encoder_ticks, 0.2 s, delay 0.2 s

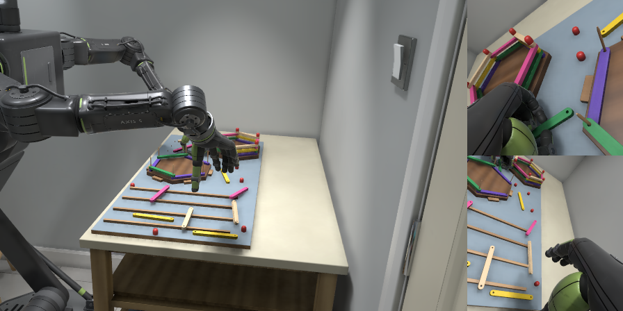R joints 82 37 -73 52 113 -74 -61, 619 -231 177, 2 7 -100, 33 94 7, 96, tips 15 -12 123, 21 106 124, 4 106 125, -13 107 122, -28 104 102. L joints 89 67 -122 109 33 -48 88, 476 349 8, 0 -1 -100, -97 -25 0, 2, tips 17 -34 107, 19 -58 108, 7 -44 74, -10 -40 66, -21 -39 59. Torso joints 432. Base. Camera 760 -1135 557, -9 94 -34, 99 11 5
2983,2470,1219,2638,3329,1205,1358,96,15,-12,123,21,106,124,4,106,125,-13,107,122,-28,104,102,3059,2810,662,3291,2422,1503,3050,2,17,-34,107,19,-58,108,7,-44,74,-10,-40,66,-21,-39,59,432,0,0,2048

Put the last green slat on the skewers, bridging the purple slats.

2983,2470,1219,2638,3329,1205,1358,96,15,-12,123,21,106,124,4,106,125,-13,107,122,-28,104,102,3057,2809,661,3291,2421,1503,3051,0,18,-37,104,19,-54,106,7,-44,70,-10,-40,62,-20,-39,56,432,0,0,2048
